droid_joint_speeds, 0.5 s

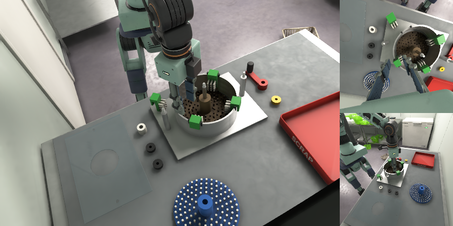R joints 7 35 23 88 -15 61 -28, 562 85 1016, -1 0 -100, -74 67 1, 42. Torso joints 393. Base. Camera 1020 76 1578, -60 -5 -80, 11 98 -14

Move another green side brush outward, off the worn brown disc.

[-0.04, 0.25, 0.05, -0.12, -0.13, -0.09, -0.35, 0.70, 0.000, 0.000, 0.000, 0.000]
